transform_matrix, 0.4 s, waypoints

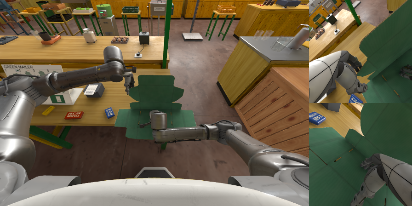R 461 9 822, -6 -1 -100, 99 14 -6, 104, tips 9 -10 133, 25 112 135, 6 112 135, -11 113 131. L 592 154 1010, -29 3 -96, -95 10 29, 45, tips 13 -20 134, 25 -80 135, 6 -82 135, -11 -82 131. Base. Head 0 52. Camera 129 1 1463, 62 0 -78, 0 -100 0
right matrix: -0.143 0.988 -0.055 0.461 0.990 0.143 -0.008 0.009 0.000 -0.056 -0.998 0.822; gripper: 0.104; thumb: 0.009 -0.010 0.133; index: 0.025 0.112 0.135; middle: 0.006 0.112 0.135; ring: -0.011 0.113 0.131
left matrix: -0.109 -0.951 -0.290 0.592 -0.994 0.104 0.035 0.154 -0.003 0.292 -0.956 1.010; gripper: 0.045; thumb: 0.013 -0.020 0.134; index: 0.025 -0.080 0.135; middle: 0.006 -0.082 0.135; ring: -0.011 -0.082 0.131
base: 0.000 0.000 0.000
head: 0.001 0.899

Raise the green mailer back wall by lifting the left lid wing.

right matrix: -0.150 0.985 -0.088 0.460 0.989 0.150 -0.009 0.009 0.004 -0.089 -0.996 0.814; middle: 0.009 0.117 0.136
left matrix: -0.110 -0.955 -0.277 0.683 -0.994 0.104 0.034 0.152 -0.003 0.279 -0.960 0.973; thumb: 0.014 -0.020 0.134; index: 0.024 -0.080 0.136; middle: 0.006 -0.081 0.135
head: 0.003 0.899
